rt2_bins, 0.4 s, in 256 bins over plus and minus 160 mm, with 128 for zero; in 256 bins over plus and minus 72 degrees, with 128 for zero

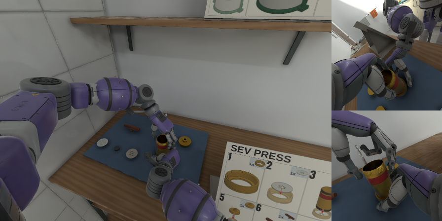R 437 270 31, 36 68 -64, 89 -46 0, 51, tips 15 2 125, 15 92 126, 6 43 74, -10 40 66. L 442 277 107, 0 0 -100, 3 100 0, 66, tips 15 -6 124, 24 -87 125, 6 -87 125, -10 -40 66. Base. Camera 107 47 574, 68 43 -59, 54 -84 0

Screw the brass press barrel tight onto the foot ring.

0 128 128 128 128 128 128 121 128 129 128 128 128 128 127 128 128 128 128 128 128 128 128 128 128 134 82 128 127 128 128 129 128 128 129 128 128 128 128 128 128 128
